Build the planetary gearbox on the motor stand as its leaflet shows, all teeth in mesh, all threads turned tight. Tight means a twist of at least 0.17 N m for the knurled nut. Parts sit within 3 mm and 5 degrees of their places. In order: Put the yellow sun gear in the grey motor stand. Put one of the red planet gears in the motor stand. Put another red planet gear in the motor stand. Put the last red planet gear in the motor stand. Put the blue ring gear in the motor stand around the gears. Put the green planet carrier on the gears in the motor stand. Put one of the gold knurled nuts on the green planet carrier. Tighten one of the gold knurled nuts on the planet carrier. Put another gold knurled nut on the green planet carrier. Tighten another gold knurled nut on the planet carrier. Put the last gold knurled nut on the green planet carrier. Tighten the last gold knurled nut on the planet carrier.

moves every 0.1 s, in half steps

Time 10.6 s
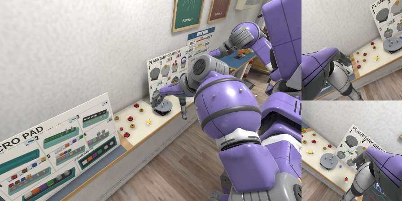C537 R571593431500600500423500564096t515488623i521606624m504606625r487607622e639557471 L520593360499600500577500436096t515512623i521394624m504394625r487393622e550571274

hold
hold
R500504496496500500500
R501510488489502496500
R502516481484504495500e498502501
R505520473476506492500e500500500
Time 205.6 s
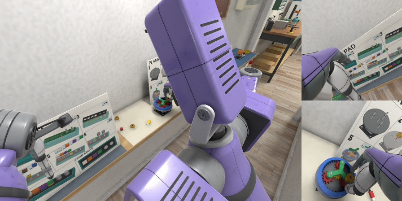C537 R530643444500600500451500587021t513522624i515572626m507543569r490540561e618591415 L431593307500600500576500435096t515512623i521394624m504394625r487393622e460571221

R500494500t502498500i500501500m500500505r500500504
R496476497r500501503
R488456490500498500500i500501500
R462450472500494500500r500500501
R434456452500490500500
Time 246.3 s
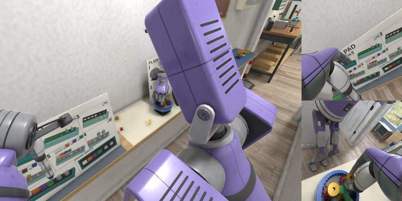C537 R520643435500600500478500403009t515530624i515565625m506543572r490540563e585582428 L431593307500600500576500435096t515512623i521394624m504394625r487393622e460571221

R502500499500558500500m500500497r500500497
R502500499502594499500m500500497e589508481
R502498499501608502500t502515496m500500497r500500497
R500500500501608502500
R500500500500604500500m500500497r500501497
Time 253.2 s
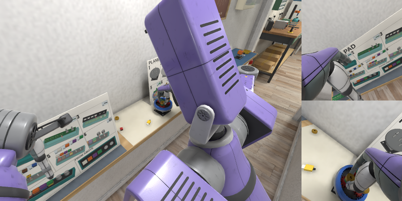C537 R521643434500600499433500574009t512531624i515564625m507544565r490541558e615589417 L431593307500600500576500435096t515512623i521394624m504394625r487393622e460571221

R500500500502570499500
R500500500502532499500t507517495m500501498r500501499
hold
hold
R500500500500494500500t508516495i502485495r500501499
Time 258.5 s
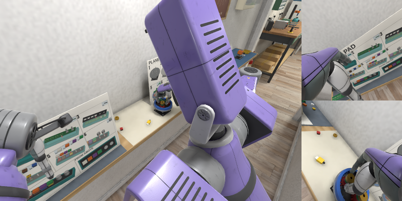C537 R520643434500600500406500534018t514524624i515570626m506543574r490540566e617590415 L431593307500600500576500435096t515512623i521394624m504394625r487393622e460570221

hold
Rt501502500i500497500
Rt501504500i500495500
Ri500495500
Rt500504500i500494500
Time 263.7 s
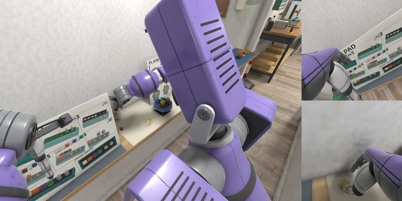C537 R453651420476597498492500600023t515520624i515573625m506543574r490540566e536584419 L431593307500600500576500435096t515512623i521394624m504394625r487393622e460570221

R500508500
R500500500
hold
R500502500
R502516499
R501532497
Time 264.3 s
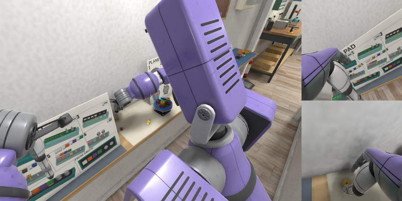C537 R454655420476597498492500600023t515520624i515573625m506543574r490540566e535585419 L431593307500600500576500435096t515512623i521394624m504394625r487393622e460570221

R501540497
R501536497
R502528499e497510499
R500518500e497506499
Re500502500
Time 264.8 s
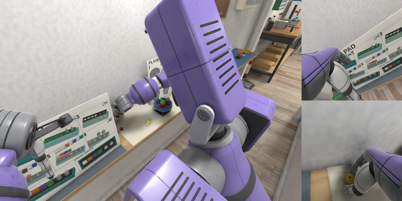C537 R454662420476597498492500600023t515520624i515573625m506543574r490540566e534589418 L431593307500600500576500435096t515512623i521394624m504394625r487393622e460570221

hold
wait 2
Rt500505500i500496500
hold
Ri500495500
Rt500504500i500495500
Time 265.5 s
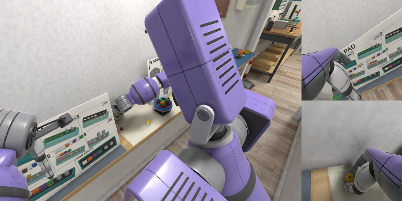C537 R454662420476597498492500600016t515525624i516569625m506543574r490540566e534589418 L431593307500600500576500435096t515512623i521394624m504394625r487393622e460570221

hold
Rt500503500i500495500
Rt500504500i500495500
Ri500495500
Rt500501500i500498500
Rt500505499i500494498m500500499r500500499
Rt500509497i501490496m500500497r500500497
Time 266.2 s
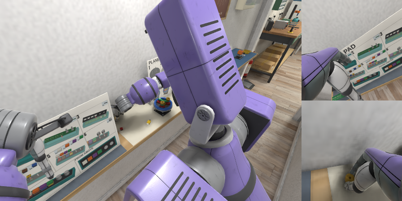C537 R454662420476597498492500600011t515528625i515564626m506543573r490540565e534589418 L431593307500600500576500435096t515512623i521394624m504394625r487393622e460570221

Rt501511497i502489496
Rt501512497i502489497m500500497r500500497
Rm500500497r500500497
Rm500500497
Rm500500497r500500497
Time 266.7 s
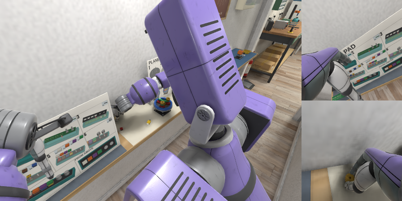C537 R454662420476597498492500600010t515529624i516563625m507543569r490540561e534589418 L431593307500600500576500435096t515512623i521394624m504394625r487393622e460570221

hold
R500488500m500500497r500501497
R500466500
R500440500m500500497r500501498
R501420502e513454503
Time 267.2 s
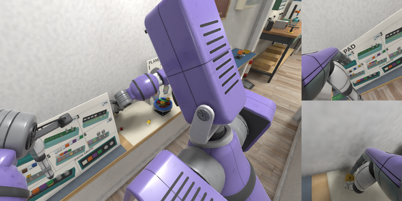C537 R454653420476597498492500600010t515529624i516563625m507543565r490541557e535586419 L431593307500600500576500435096t515512623i521394624m504394625r487393622e460570221

R509408505m500501498r500501499e521448505
R522404509e534448510
R534426514500484500500e556458519
R537446520500456500500m500501499r500501499
R545470523499436498500
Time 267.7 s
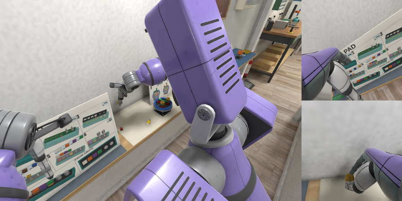C537 R461634423477597493471500596010t515529624i516563625m507545563r490543556e548575423 L431593307500600500576500435096t515512623i521394624m504394625r487393622e460570221

R550482524500428500500
R556490528500426500500
R562494530498426501500e611514512 Le502498499
R564498531498426501500
R562500530500430500500
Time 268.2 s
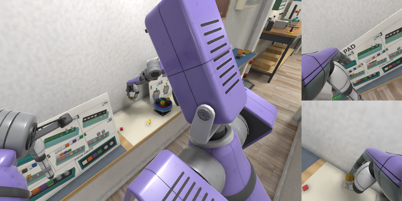C537 R477632430487597481418500557011t515529624i516563625m507545562r490543556e577578428 L431593307500600500576500435096t515512623i521394624m504394625r487393622e460570221

R561500533500432500500
R561502533497430499500
R562500532497428499500
R563500529500426500500
R563500529500426500500
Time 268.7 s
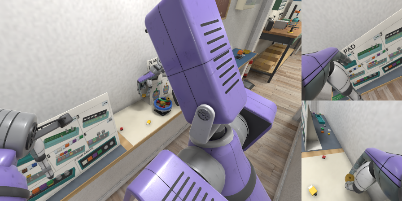C537 R495632438501597477400500494011t515529624i516563625m507545562r490543556e587585427 L431593307500600500576500435096t515512623i521394624m504394625r487393622e460570221

R562500527497426499500e479510503
R562502525497426499500e465504506
R562502525499426498500e456502506
R559504524499428498500e449500505
R551512522499434498500
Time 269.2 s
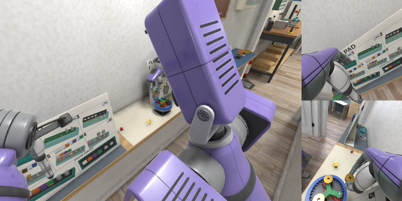C537 R511632445514597482425499434011t515529624i516563625m507545562r490543556e579586429 L431593307499600500576500435096t515512623i521394624m504394625r487393622e461570221

R542524517501446497500
R529536510500470496500
R516534505500490496500
R505522502
hold
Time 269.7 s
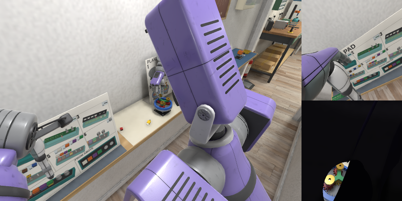C537 R517639447519597485439500421011t515529624i516563625m507545562r490543556e575589429 L431593307500600500576500435096t515512623i521394624m504394625r487393622e460570221

hold
hold
R500504500
R498506501
R498508501
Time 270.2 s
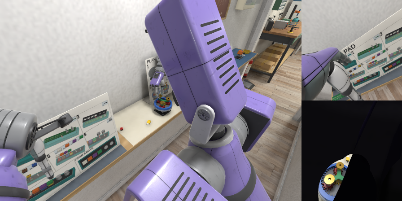C537 R517640447519597485439500421011t515529624i516563625m507545562r490543556e574589429 L431593307500600500576500435096t515512623i521394624m504394625r487393622e460570221

R500510500
R500510500
R500508500
R500506500
hold
hold
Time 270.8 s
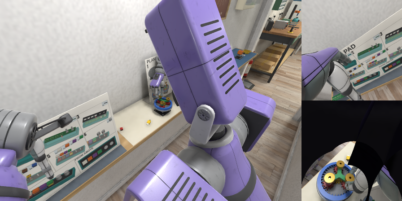C537 R517641447519597485439500421011t515529624i516563625m507545562r490543556e574590429 L431593307500600500576500435096t515512623i521394624m504394625r487393622e460570221

R500502500500502500500t502514496i502487496
R500502500500508500500i502486496
R501500502500526500500
R501500502500546500500
R501502502500554500500e564494493
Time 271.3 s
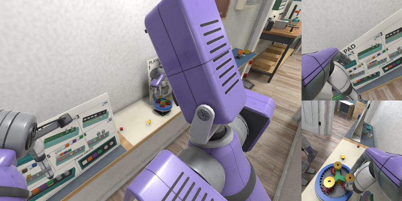C537 R517642447516597482422501438010t515529624i516563625m507545562r490543556e580591429 L431593307500600500576500435096t515512623i521394624m504394625r487393622e460570221

R501500502500552500500t502515496
R501500502498534501500
hold
hold
R500502500500496500500t502511497i501490497
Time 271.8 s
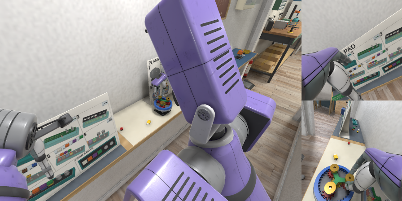C537 R517642447512597478411500454010t515529624i516563625m507545562r490543556e588590427 L431593307500600500576500435096t515512623i521394624m504394625r487393622e460570221

R500502500503492501500t500504499i500497499
R499500498504482503500t500499500i500501500
R501500497506472504500i500501500
R501502497510474506500t499498500i500502500
R502500499511482508500t499498500i500502500
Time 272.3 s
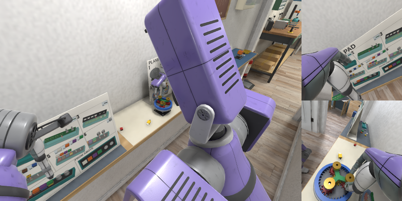C537 R517642447511598486421500439014t515526624i516566626m507545562r490543556e586590428 L431593307500600500576500435096t515512623i521394624m504394625r487393622e460570221

R502500499507490505500t499496500i500504500
Rt500497500
R500500500i500503500m500499502r500499502
Rm500499506r500499505
Rr500497506
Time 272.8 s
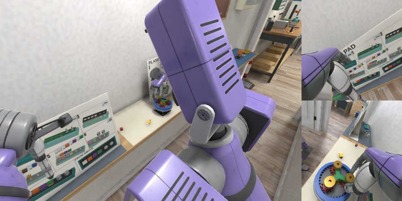C537 R517642447510599488423500436019t515524624i515570626m507544566r490542559e587590428 L431593307500600500576500435096t515512623i521394624m504394625r487393622e460570221

R502500499507500505500m500500506r500498506
R501500497512500512500m500500506r500499505
R503498496515500513500r500500504
R503500496513500513500m499499503
R502500499509500509500m499500502
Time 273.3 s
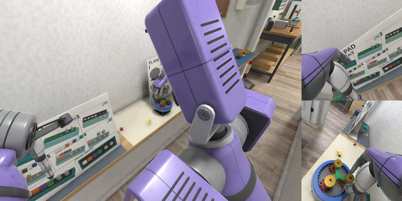C537 R517642447500600499423500436019t515523624i516570626m506543573r490540566e594590426 L431593307500600500576500435096t515512623i521394624m504394625r487393622e460570221

hold
Rm500500501
hold
Rt500503500i499497500
Rt500505500i499494500
hold
Rt500504500i500493500
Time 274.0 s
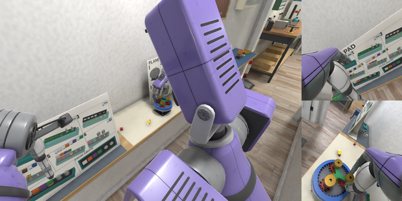C537 R517642447500600500423500436013t515527624i515566626m506543574r490540566e595590426 L431593307500600500576500435096t515512623i521394624m504394625r487393622e460570221

Rt500504500i501493500
Rt500502500i501495499
Rt501508498i502491497m500500498r500500498
Rt501513496i502486495m500500497r500500497
R500500500500508500500t501514496i502485495
R501500502500548500500t501515496i502484495m500500497r500500497
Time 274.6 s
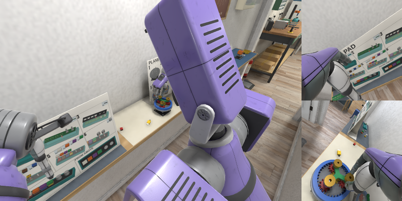C537 R517642447500600500422500438010t515529624i515563626m506544572r490540563e595590426 L431593307500600500576500435096t515512623i521394624m504394625r487393622e460570221

R503500501500590500500t502515496m500500497r500500497
R502500499500600500500m500500497
R502500499500594500500m500500497r500500497
R500500500500592500500
R500500500501588502500m500500497r500501497
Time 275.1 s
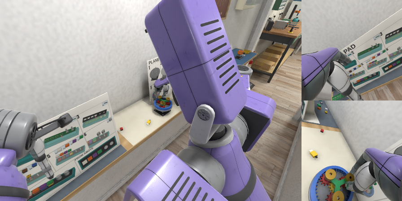C537 R517642447501600500401501517009t514529624i515563626m506544568r490540559e610590420 L431593307500600500576500435096t515512623i521394624m504394625r487393622e460570221

R499500498501586502500
R499500498500588500500m500500497r500501498e494494505
R499500498500594500500
R499500498500600500500
R499500498502608499500t504514496m500501498r500502499e425488533
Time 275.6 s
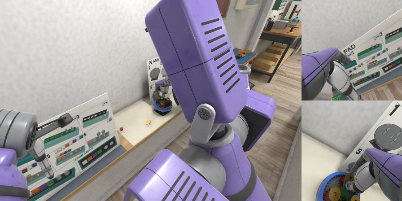C537 R517642447500600499447501585009t514529624i515563626m506544564r490542556e606589422 L431593307500600500576500435096t515512623i521394624m504394625r487393622e460570221

R497500499502612499500
R498500501502618499500
R498500501501620497500
R497500499501614497500e389486515
R497502499499614498500e395462505
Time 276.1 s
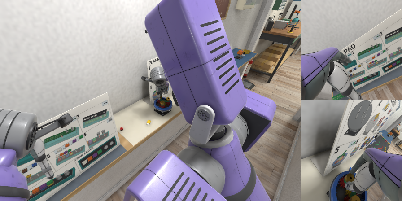C537 R517642447499600500549501587010t514529624i515563626m506545563r490543555e580587429 L431593307499600500576500435096t515512623i521394624m504394625r487393622e460570221

R497500499499616498500e403448497
R497498499501600497500e418448492
R496498500501556497500t505515496
hold
R498500501
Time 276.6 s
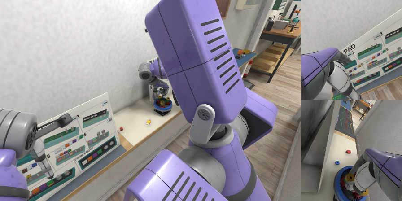C537 R517642447500600500592500538010t514529624i515563626m506545563r490543555e565578428 L431593307499600500576500435096t515512623i521394624m504394625r487393622e460570221

hold
R498500501500498500500t502509498i501491498
R498500501500492500500t500502500i500498500e499488498 Le500502500
R496500502500482500500t500499500i500501500e503480496
R498500501500466500500t500498500i500501500
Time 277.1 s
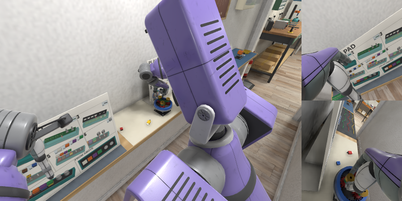C537 R517642447500600500590500544012t514528624i515565626m506545563r490543555e565576427 L431594307500600500576500435096t515512623i521394624m504394625r487393622e460570221

R501500502500446500500t500498500i500501500e531488500
R500500500500420500500t500497500i500501500
R500500500500400500500t500496500i500505499m500499503r500499503
R502500499500394500500t501497500i500504499m500500504r500497506
R502500499500394500500m500497506r500497506
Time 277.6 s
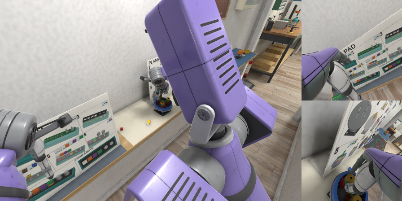C537 R517642447500600500544500590017t514524624i515569626m506544564r490543557e581576427 L431593307500600500576500435096t515512623i521394624m504394625r487393622e460570221

R500500500500392500500t501500500m500499507r500498506
R500500500498392501500m500500507r500500505
R500500500498394501500
R503500501499396503500i500499500m500500502r500500502
R501498502499402503500m500500501
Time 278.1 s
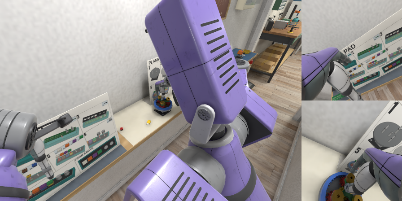C537 R517642447501600500441501581018t515524624i515571625m506543573r490541566e606585421 L431593307500600500576500435096t515512623i521394624m504394625r487393622e460570221

R501498502499408503500
R501500502499414503500
R502500504499418503500
R502500504498418501500
R499498503498414501500
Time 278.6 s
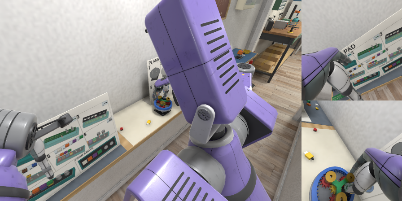C537 R518642447501600500401501513018t515524624i515570625m507543574r490540566e610587420 L431593307500600500576500435096t515512623i521394624m504394625r487393622e460570221

R498500501498410501500
R498500501500404500500
R498500501500402500500
R497500499499434503500
R497500499498474501500
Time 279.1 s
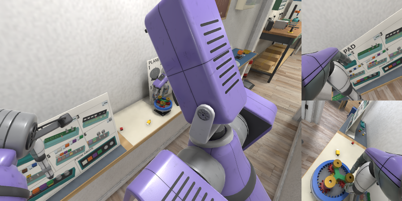C537 R517642447499600499421499438018t515524624i515570625m507543574r490540566e595586426 L431593307500600500576500435096t515512623i521394624m504394625r487393622e460570221

hold
hold
R500500500502500499500t500502500i500498500
R500500500t500505500i500495500
hold
